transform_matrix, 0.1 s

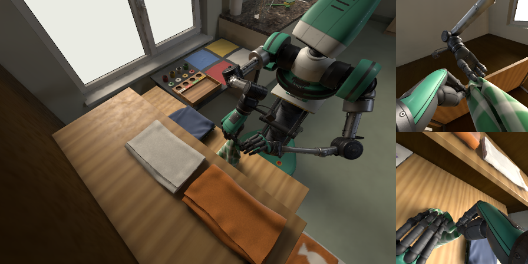R 610 -47 311, -14 4 -99, 96 -25 -15, 0, tips 14 40 125, 22 49 125, 5 51 126, -13 47 122, -28 48 109. L 612 0 287, 92 -40 4, 7 6 -100, 0, tips 14 -48 122, 22 -52 126, 4 -47 126, -12 -47 122, -28 -49 109. Base. Camera 994 158 949, -39 -43 -81, -69 72 -6
right matrix: 0.254 0.957 -0.143 0.610 0.967 -0.251 0.038 -0.047 0.001 -0.148 -0.989 0.311; gripper: 0.000; thumb: 0.014 0.040 0.125; index: 0.022 0.049 0.125; middle: 0.005 0.051 0.126; ring: -0.013 0.047 0.122; little: -0.028 0.048 0.109
left matrix: -0.397 0.065 0.915 0.612 -0.914 0.060 -0.401 0.000 -0.081 -0.996 0.036 0.287; gripper: 0.000; thumb: 0.014 -0.048 0.122; index: 0.022 -0.052 0.126; middle: 0.004 -0.047 0.126; ring: -0.012 -0.047 0.122; little: -0.028 -0.049 0.109
base: 0.000 0.000 0.000

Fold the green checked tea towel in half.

right matrix: 0.254 0.956 -0.144 0.610 0.967 -0.251 0.038 -0.047 0.001 -0.149 -0.989 0.312; thumb: 0.021 0.085 0.097; index: 0.018 0.024 0.111; middle: 0.005 0.036 0.117; little: -0.028 0.049 0.109
left matrix: -0.397 0.064 0.915 0.612 -0.914 0.059 -0.401 0.000 -0.079 -0.996 0.036 0.287; thumb: 0.021 -0.085 0.097; index: 0.018 -0.025 0.112; middle: 0.005 -0.034 0.118; little: -0.028 -0.050 0.109
